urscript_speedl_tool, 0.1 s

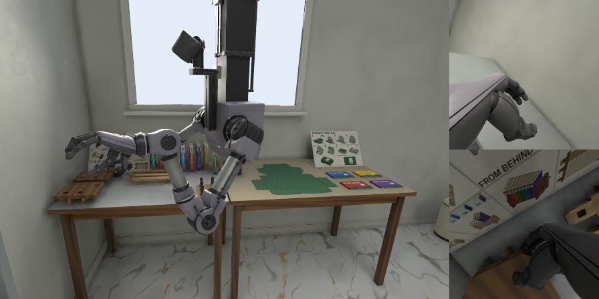R -751 608 1502, -79 41 -45, 36 91 21, 44, tips 15 17 124, 23 76 125, 5 76 125, -11 40 66, -27 37 59. L -366 217 587, -67 61 -42, 62 77 14, 49, tips 15 -15 124, 23 -79 126, 5 -79 125, -14 -80 122, -35 -80 110. Base. Camera 1438, 1 28 96, 100 -2 0

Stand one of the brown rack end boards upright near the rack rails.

speedl(in_tool([0.000, 0.000, 0.000, 0.00, 0.00, 0.00]), a=5) # right
rq_move(164) # right
set_thumb([0.000, 0.000, 0.000]) # right
set_index([0.000, 0.000, 0.000]) # right
set_middle([0.000, 0.000, 0.000]) # right
set_ring([0.000, 0.000, 0.000]) # right
set_little([0.000, 0.000, 0.000]) # right
speedl(in_tool([0.000, 0.000, 0.000, 0.00, 0.00, 0.00]), a=5) # left
rq_move(124) # left
set_thumb([0.000, 0.000, 0.000]) # left
set_index([0.000, 0.000, 0.000]) # left
set_middle([0.000, 0.000, 0.000]) # left
set_ring([0.000, 0.000, 0.000]) # left
set_little([0.000, 0.000, 0.000]) # left
set_base([0.000, 0.000, 0.00])
